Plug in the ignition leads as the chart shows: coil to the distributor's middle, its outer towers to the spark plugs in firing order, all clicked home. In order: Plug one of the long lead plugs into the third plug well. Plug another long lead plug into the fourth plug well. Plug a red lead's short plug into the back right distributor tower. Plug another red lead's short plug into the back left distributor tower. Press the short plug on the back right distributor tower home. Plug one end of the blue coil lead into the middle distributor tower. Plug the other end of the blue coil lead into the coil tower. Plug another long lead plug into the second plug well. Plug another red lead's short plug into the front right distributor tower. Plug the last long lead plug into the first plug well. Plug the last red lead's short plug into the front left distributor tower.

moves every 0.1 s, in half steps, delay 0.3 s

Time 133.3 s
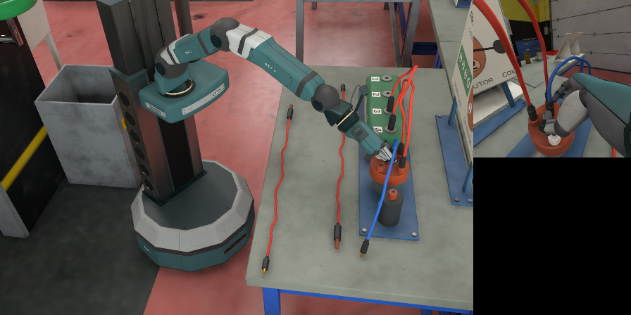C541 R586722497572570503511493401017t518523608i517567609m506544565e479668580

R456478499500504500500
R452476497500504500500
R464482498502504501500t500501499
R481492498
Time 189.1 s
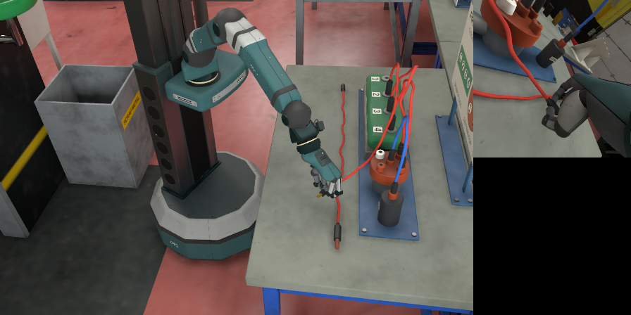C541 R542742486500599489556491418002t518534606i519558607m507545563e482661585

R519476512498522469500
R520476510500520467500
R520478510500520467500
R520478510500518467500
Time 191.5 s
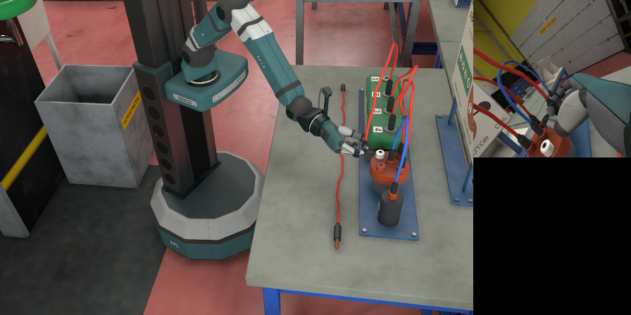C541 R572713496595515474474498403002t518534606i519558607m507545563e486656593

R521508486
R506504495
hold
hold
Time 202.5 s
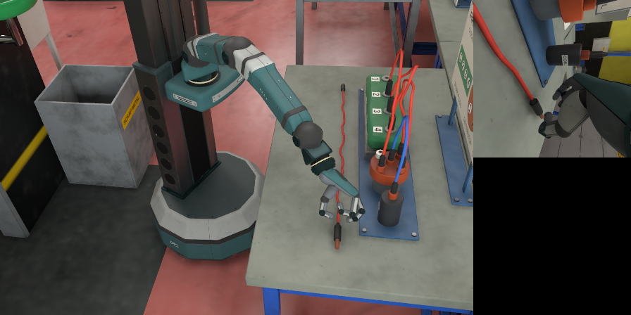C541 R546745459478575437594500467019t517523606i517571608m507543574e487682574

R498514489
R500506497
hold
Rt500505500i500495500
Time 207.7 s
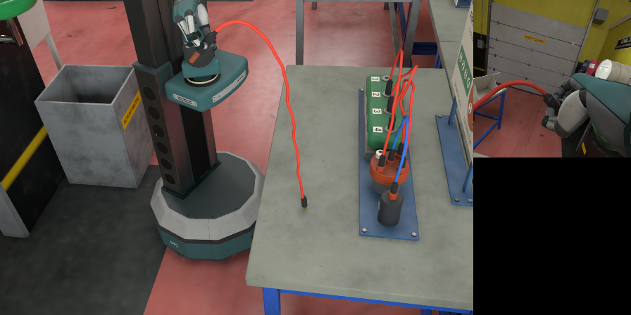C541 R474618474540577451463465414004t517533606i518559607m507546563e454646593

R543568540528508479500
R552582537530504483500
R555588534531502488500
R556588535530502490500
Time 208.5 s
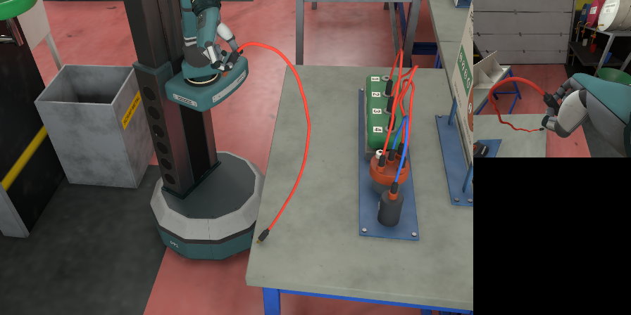C541 R489641488557578473448509415004t517533606i518559607m507546563e456638607

R566576549518498496500
R566570555514496495500
R568566559511494496500
R570560563507490498500
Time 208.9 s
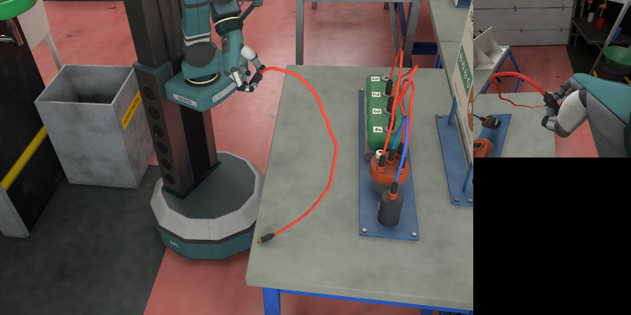C541 R503662498561578488449528419004t517533606i518559607m507546563e458636613

R574558565502488497500
R573552570499486494500
R575546574496484495500
R574540578494482495500
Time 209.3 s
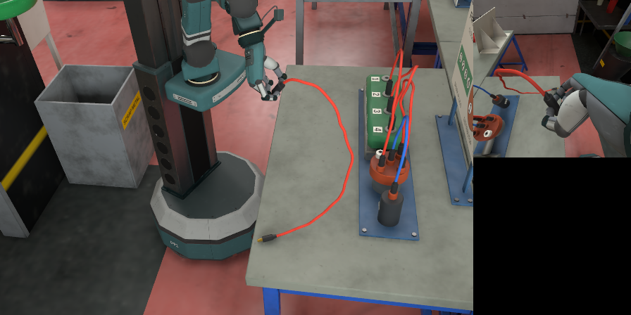C541 R515674509563577496453534419004t518533606i518559607m507546563e459634618

R576536579490480493500
R574532581489478492500
R575530584487478490500
R575528584486478489500
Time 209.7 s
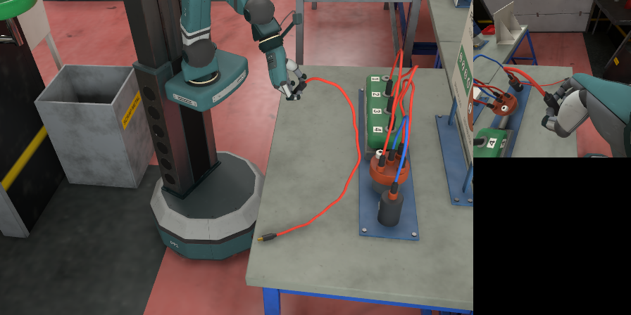C541 R530684524566575501464533413004t518533606i518559607m507546563e458632626

R575528584486476489500
R578528583487476488500
R578530583488476489500
R576530585488476489500
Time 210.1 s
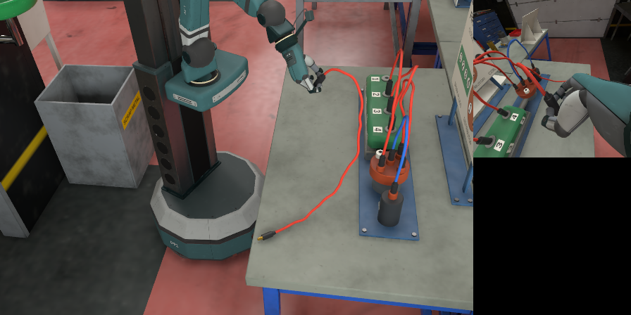C541 R545691541570571505480527406004t518533606i518559607m507546563e456631633

R576530585488476486500
R576530585488476486500
R570528577490478487500
R546516552494486491500
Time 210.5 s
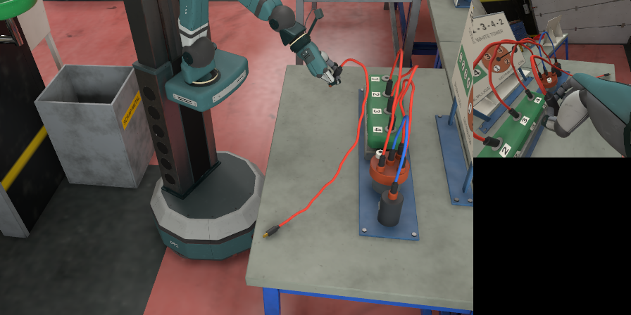C541 R563698560574566512501517402004t518533606i518559607m507546563e457631635

R520504523
hold
hold
Rt501517491i504482488m500500499
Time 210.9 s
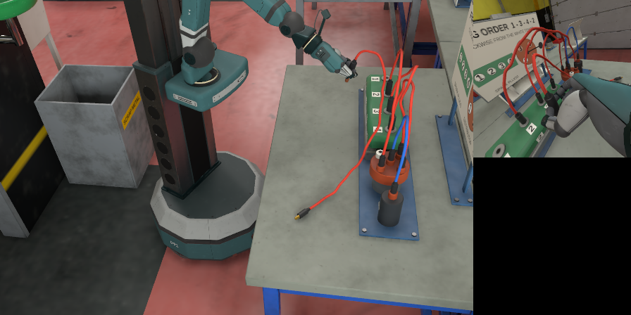C541 R574702572577561517513511402004t518533606i518559607m507546563e460631635

Rt501513493i503485491
R512504511497496498500t500509496i502488494
R539516542493488492500t500507497i502490495
R562526567491482488500t500509496i502488493
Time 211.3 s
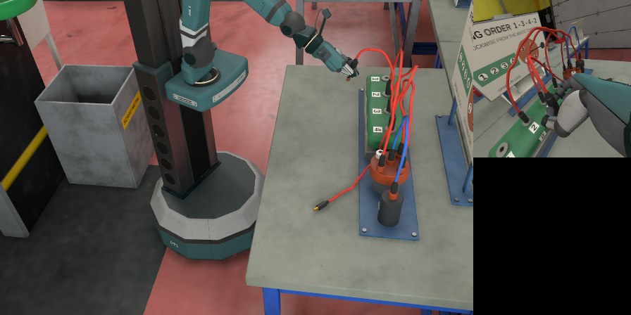C541 R574702573577561518514511402004t518533606i518559607m507546563e460631635

R573530580491478486500t500512494i503485491
R573530580492480484500t501514492i504483489
R572530577494480485500t501516491i504482488
R574530565495484486500t501518490i504480486
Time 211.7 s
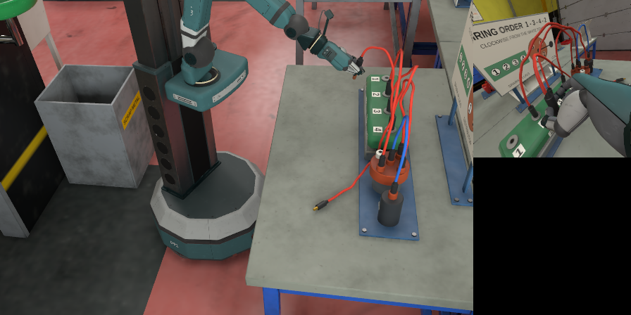C541 R581705581578558522522507403005t519533606i518559608m507546562e464632634

R572528547499488492500t501519490
R568526529501492496500
R558522516502494497500
R541516506
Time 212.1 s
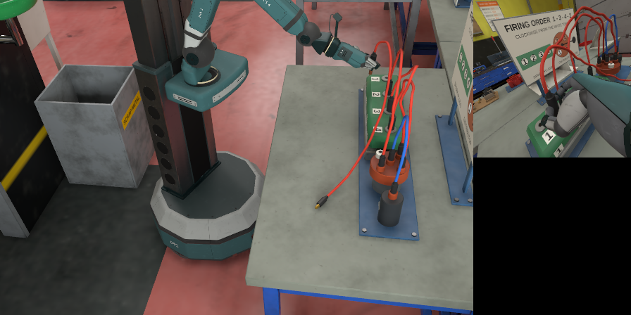C541 R596711596580552530535499406004t519533605i518559608m507546562e476635632

R522508501
hold
R498498499500500500500t501518490
Rt500514493i503483489
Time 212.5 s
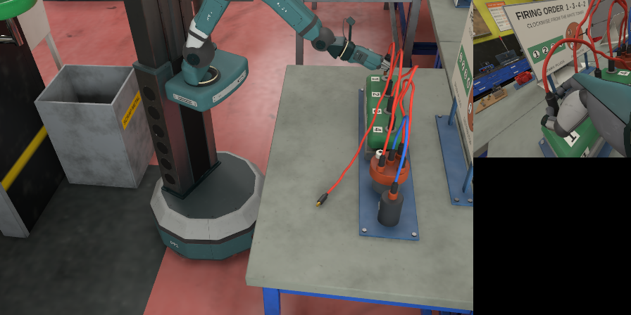C541 R608716600580550534539499408004t519533605i518559608m507546562e487640630

Rt500510496i503487492m500500499
Rt499506498i502489494
hold
Rt499507497m500500501
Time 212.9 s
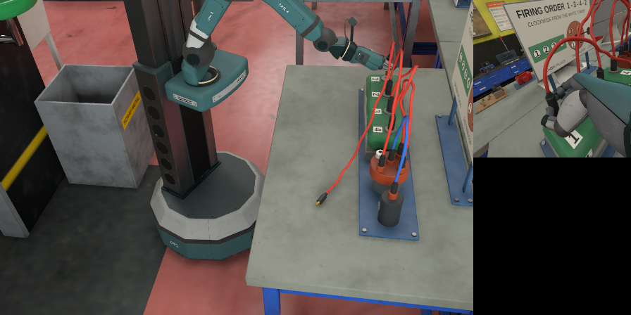C541 R609716600580550534539500408004t519533606i519559608m507546562e487640630

R498498499
hold
hold
hold
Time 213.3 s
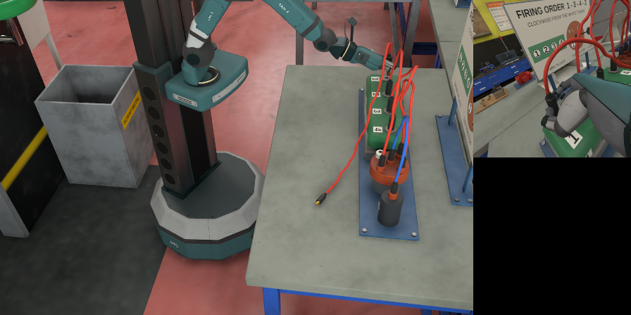C541 R609716600580550534539500408005t518533606i520559608m507546561e487640630

hold
hold
R500500500500500503500
R500502500501500506500
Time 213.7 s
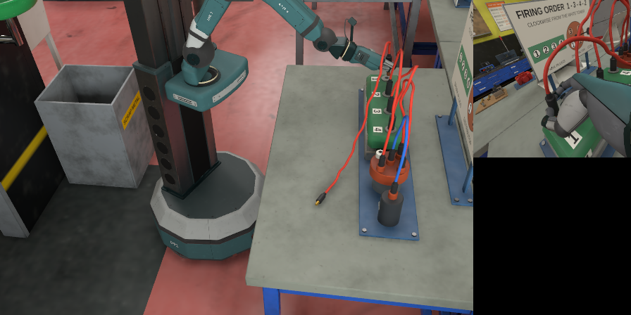C541 R609716600580550534539500408005t518533606i520559608m507546562e487640630

R502504501500498507500
R502508501499498512500
R503508500499498512500
R503508500500498507500
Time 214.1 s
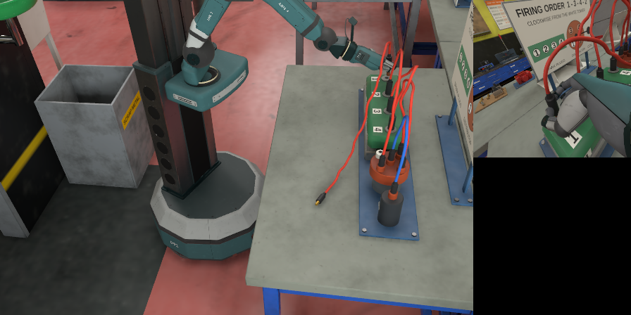C541 R609716600579551534539501408005t518533606i520559608m507546562e487640630

R502510501499500504500
R500514500500500503500
R498512499
R498508499
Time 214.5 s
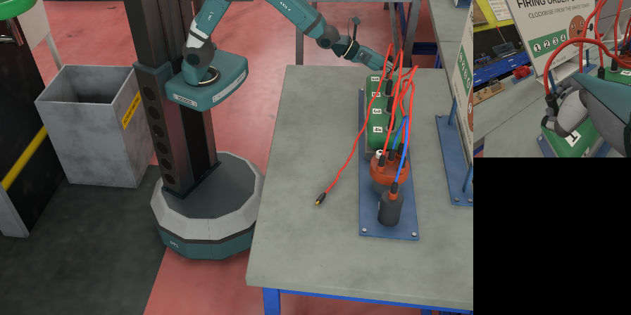C541 R610718600575556535540503409005t518533606i520559608m507546562e488641630

Rt501510495i501487492
Rt501512494i501485491
Ri502486491
Rt501507497i502489494
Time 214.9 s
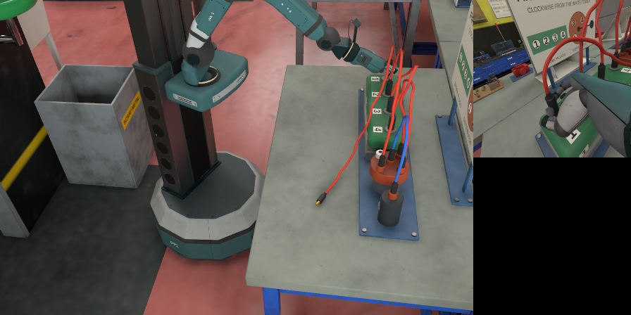C541 R609720600574557535540504409005t518533606i520559608m507546562e489641629

hold
R500502500
R497506500t500508496i500489493
R496514502t500510495i500488492
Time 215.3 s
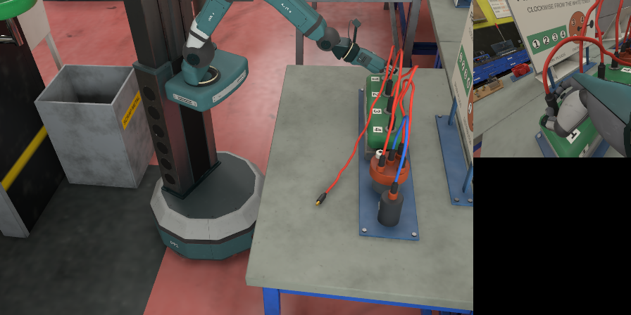C541 R609720600574557535540504409005t518533606i520559608m507546562e489641629

R497518500t500508496i500490493
R499524502t500509496i500488493
R500528500t500511495i500486492
R499528502t501513493i503484490
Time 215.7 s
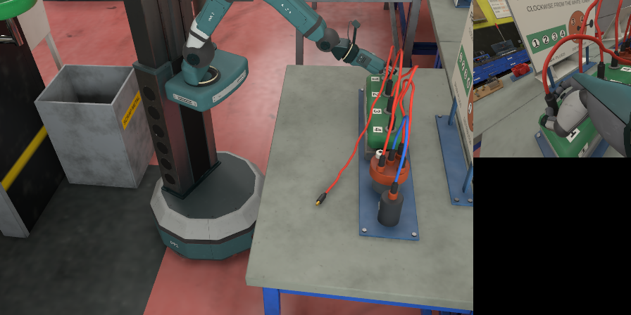C541 R609722600575557535540503409005t519533606i521559608m507546562e489641629

R498530503t501515492i503482489
R499530502t500518491i500482488
R497530500t500519489i503481488
hold
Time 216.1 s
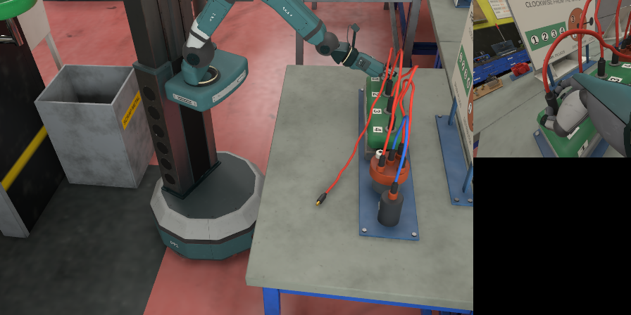C541 R609725600575556535541503409004t520533606i522558607m507546562e491642629

hold
R497504500
R497496500
R499494502
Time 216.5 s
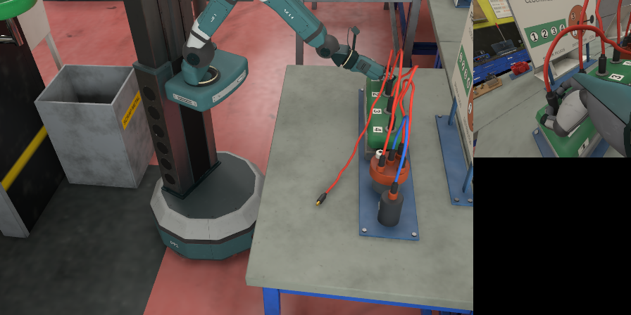C541 R609727600575557535541503409003t520534605i519559607m507546562e492643628

hold
hold
Rt500510495i501489494
Rt501500500i500499500
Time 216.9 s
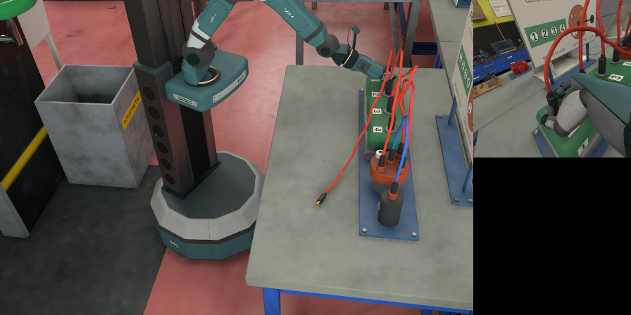C541 R609726600574557535541503409003t520534605i519559607m507546562e491643628

Rt501498500i501502500
Rt500496500i500503500
Rt499492499i500508499m500499503
Rt498491500i499508499m500498507
R500500503500500500500t498495500i499506500m500498507
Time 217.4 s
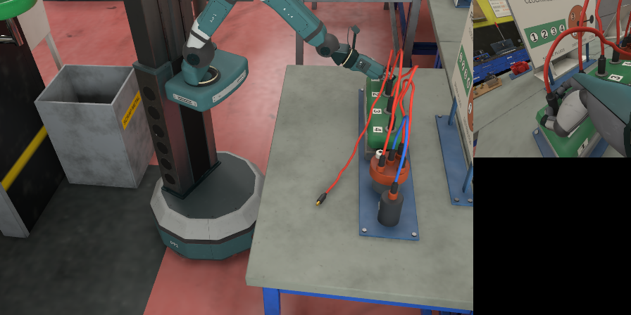C541 R609726600574557535541503409006t520532606i519561608m507546562e491643628

Rt499499500i499502500m500499507
R490496497m499500505
R470488487500504500500t500501500i500499500m499500504
R455482486
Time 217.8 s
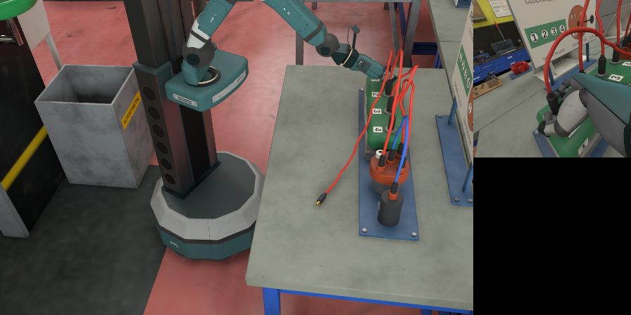C541 R609726601574557535541504409017t518524606i518569607m507543570e491643629

R453480492500504500500m500500501
R464486498
hold
hold
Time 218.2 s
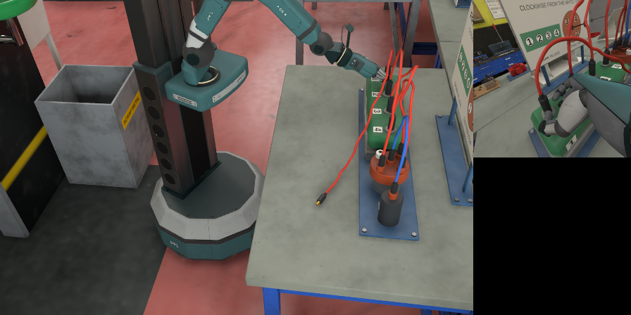C541 R603723599575557534539503408016t518525606i517568607m506543574e487640629

R501500498
hold
R488500493499500502500
R468502483494500505500
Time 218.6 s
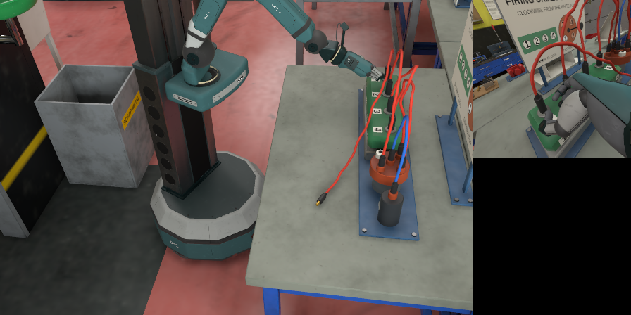C541 R599722599575557533538503407016t518525606i517568607m506543574e483638630

R442502471487500508500
R420502460483502512500
R408504449481502516500
R406504445478502519500
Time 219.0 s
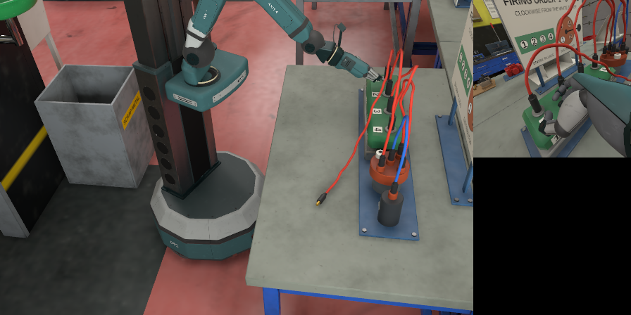C541 R595722596574560531537501407016t518525606i517568607m506543574e481637630

R408506439477502520500
R412506431478502523500
R418508423478502523500
R424508418478502526500
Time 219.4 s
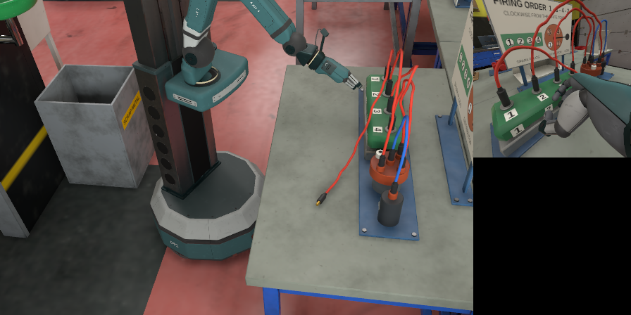C541 R576724586567571520537492407016t518525606i518568607m506543574e470634631

R432508411478500529500
R438508403479498532500
R447510398478496533500
R455510394478492533500
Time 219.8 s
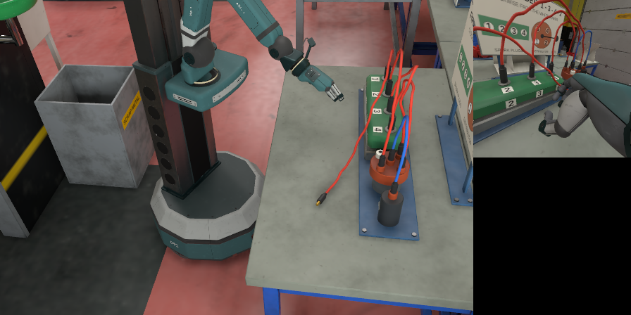C541 R559726570554584507538483409016t518525606i518568607m506543574e463632632

R463510392480490533500
R470510390483488532500
R476510389485486534500t499500500i499501500
R480510390486484532500
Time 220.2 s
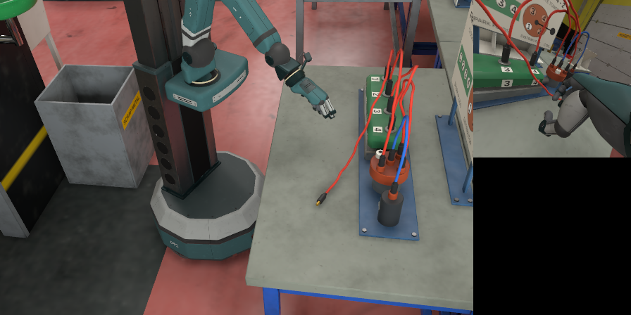C541 R549728549533594495546479414016t518525606i518568607m506543574e465633626

R484510391486482532500
R486512392487480530500
R488512393487480530500
R486510395488478529500
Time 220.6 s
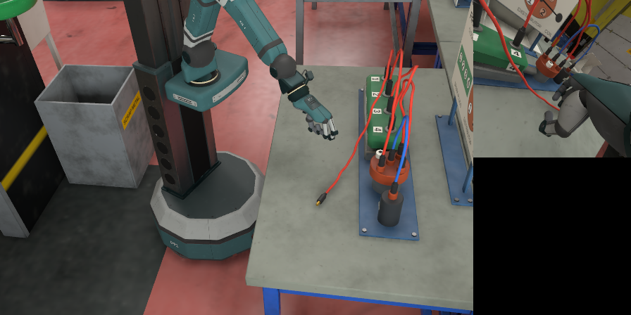C541 R544730526511599487560483421016t517525606i517569607m506543574e471638615

R487514398490478530500t500499500
R486520399491478528500
R487528418493484520500
R488536449496492509500
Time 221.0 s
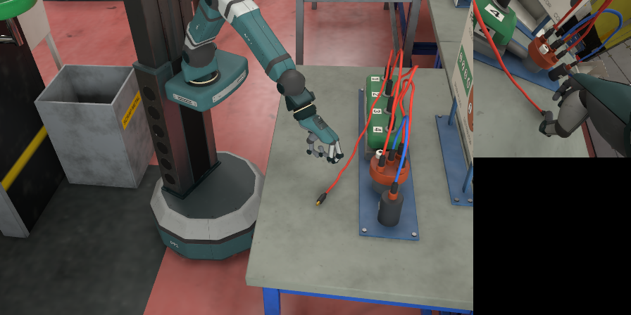C541 R541733504491597480574493433016t517525606i517569607m506543574e477646601

R490530477498498503500
R493516492
hold
hold
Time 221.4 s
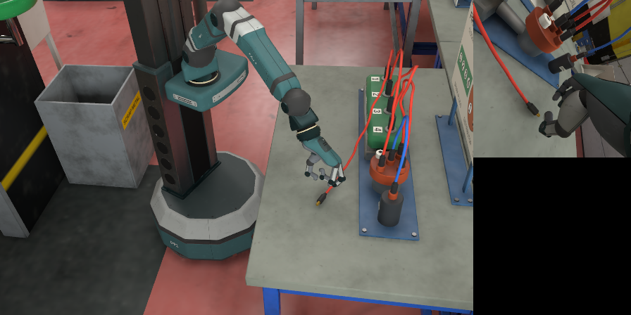C541 R538739489481595475580501440017t517524606i517569607m506543574e481657589

hold
hold
R506522502500498500500
R511544506499496502500
R510556503
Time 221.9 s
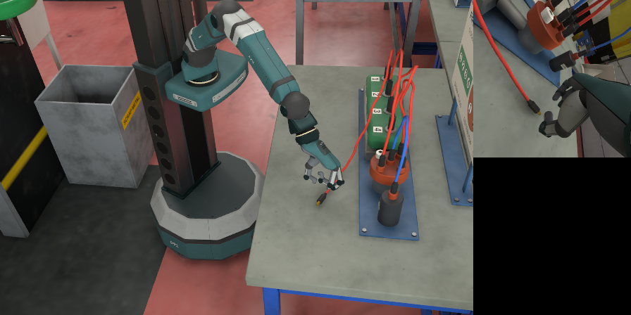C541 R538740489481595475580500440017t517524606i517569607m506543574e481658588

R504550501
R500540497
R498530496
R498516496
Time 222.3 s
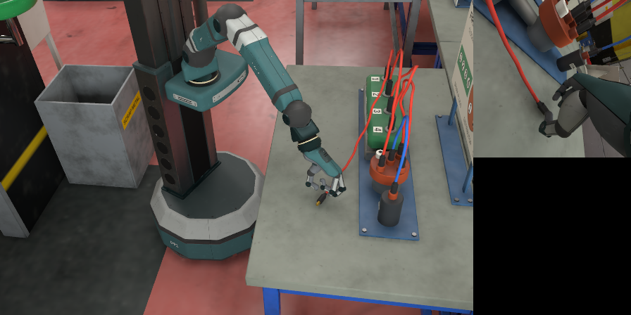C541 R539749489481595474581501442017t517524606i517569607m506543574e482661586

hold
hold
R500500500t501505500i501495500
hold
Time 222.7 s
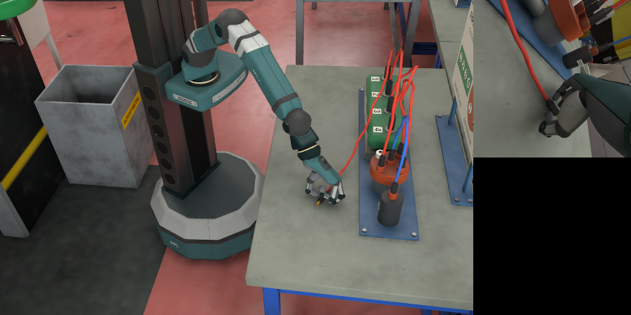C541 R539754488480595474581501442017t517524606i517569607m506543574e483663584

hold
Ri500495500
Rt500501500
Rt500502500i500495500
Rt500503500i501495500
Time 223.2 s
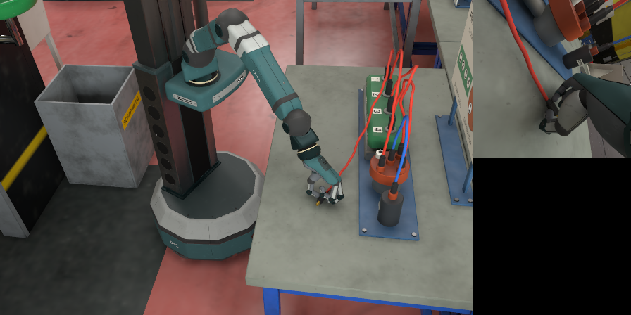C541 R539754488480595474581501442010t518529606i518565607m506543574e483663584

Rt500504500i501495500
Rt500502500i500499500
Rt501507497i501493496m500500499
Rt502514492i503486491m500500497
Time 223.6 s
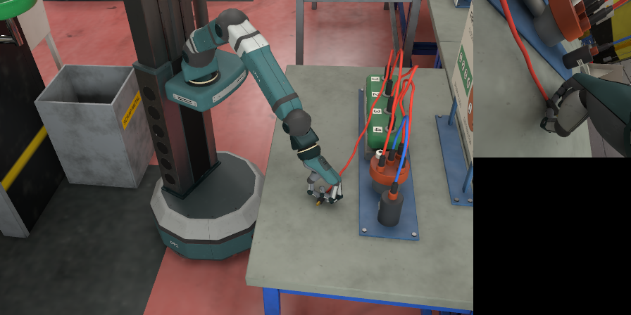C541 R539754488481595474581501442006t518531606i518560608m506543574e483663584

Rt503520488i505480486
Ri504481487m500500497
Rt502521488i505479486m500500497
Rm500500497
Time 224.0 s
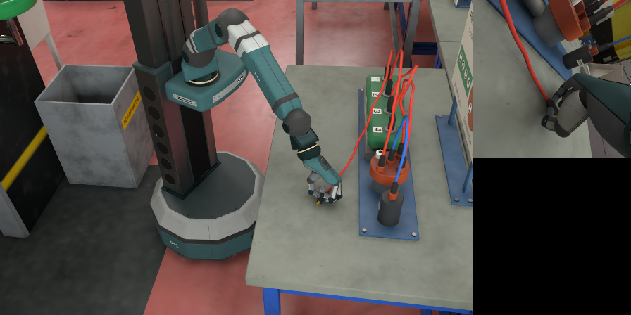C541 R539754488480595474581501442003t518533606i518559608m506543573e483663584

Rm500500497
Rm500500497
R500496500
R502476504498500499500i505479485m500500497
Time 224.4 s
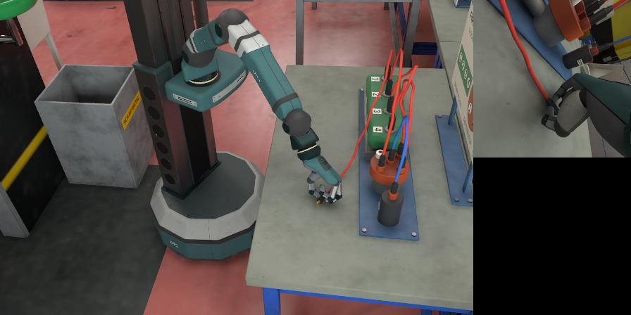C541 R539754488481595474581501442002t519534606i518558608m506543569e483663584

R502450507
R494428511500508493500
R485418514502518484500m500501499
R476418515503524480500
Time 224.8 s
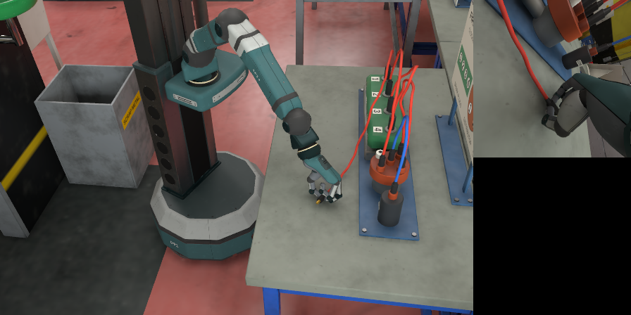C541 R539751489481594473581500442001t519534606i518558608m506543565e483661586

R474424515502526477500
R472428514504528475500
R469428514503528472500
R468428513503528472500
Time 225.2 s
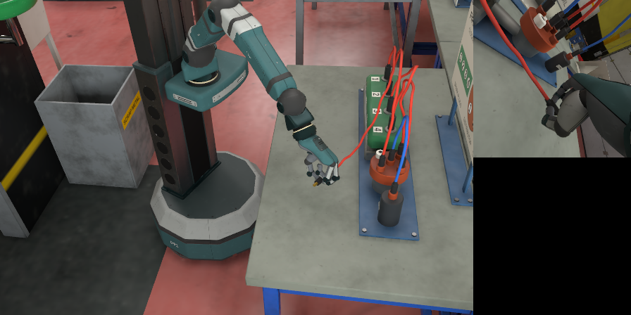C541 R537736491487596476574493433002t519534606i518558608m506544564e478654591

R469430514503528472500
R471432516503526472500
R474434515502526471500
R479438514502524471500
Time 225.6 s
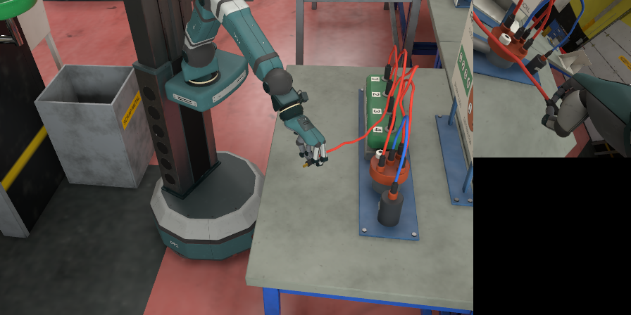C541 R531721495502598479557481420002t519534606i518558608m506544563e472645600

R485444514503524470500
R492452514504522468500
R499460514504520468500
R508468516504518468500
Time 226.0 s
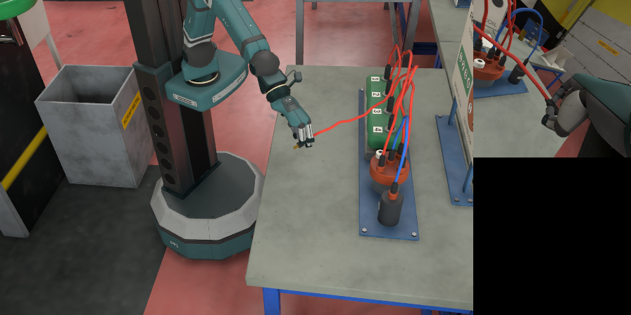C541 R527707498518596478535473410002t519534606i518558608m506544563e465639609

R516476515504518465500
R525484514505516464500
R532492514505514464500t501519488i505479484m500501499
R540500513505512464500
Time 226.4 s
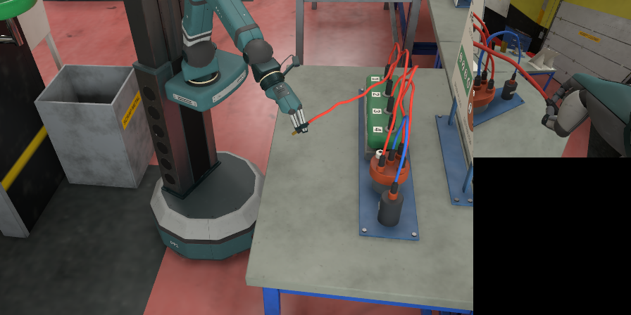C541 R527698501537590476514470406002t519534606i518558608m506544563e462636615

R549510514505510464500
R559522514508506463500
R568530513508506463500
R573534512509504462500
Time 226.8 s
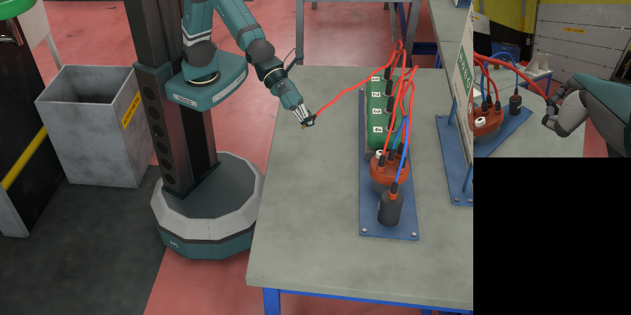C541 R534696504557578474496471404002t518535606i518558608m506545563e462635617

R576538512509502462500
R576540512510502463500
R579540512512500461500
R580538510512500461500
